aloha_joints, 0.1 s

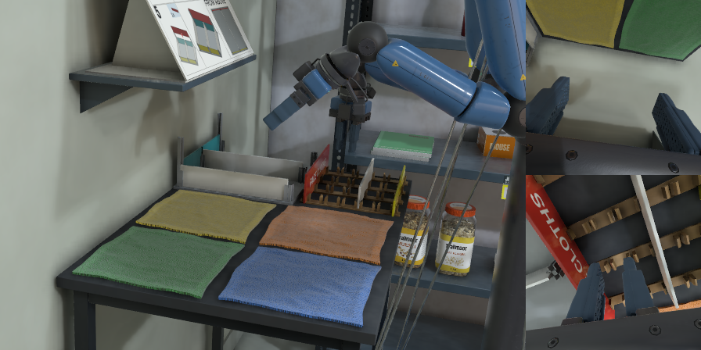R joints -6 -18 121 0 -102 -72, 327 -187 941, 3 1 -100, -98 21 -2, 24. L joints 12 -27 144 9 -72 -11, 403 250 1097, 71 0 -71, 1 100 1, 94. Torso joints 822. Base. Camera 83 1574 1395, 24 -92 -30, -96 -27 6
[0.204, -0.472, 2.508, 0.151, -1.261, -0.198, 1.00, -0.108, -0.309, 2.108, 0.008, -1.772, -1.251, 0.26, 0.822, 0.000, 0.000, 0.000]

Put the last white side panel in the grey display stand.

[0.204, -0.472, 2.508, 0.151, -1.262, -0.198, 1.00, -0.118, -0.369, 2.136, 0.006, -1.760, -1.372, 0.26, 0.822, 0.000, 0.000, 0.000]
